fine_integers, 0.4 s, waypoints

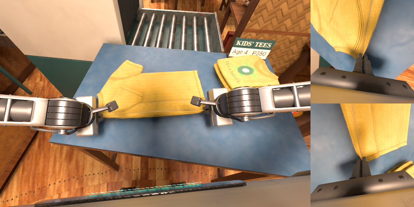R 359 -222 21, 43 0 -90, 90 -1 43, 4. L 362 175 23, 42 0 -91, -91 0 -42, 4. Base. Head -5 57. Camera 110 -6 479, 54 -5 -84, -9 -100 0
35874,-22173,2138,19826,19729,4468,354,36158,17466,2315,-19781,19801,-4412,365,0,0,0,-880,9960

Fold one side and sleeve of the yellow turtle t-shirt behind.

35893,-22063,2380,19832,19769,4322,2154,36100,17485,2393,-19801,19807,-4390,2165,0,0,6,-867,9953
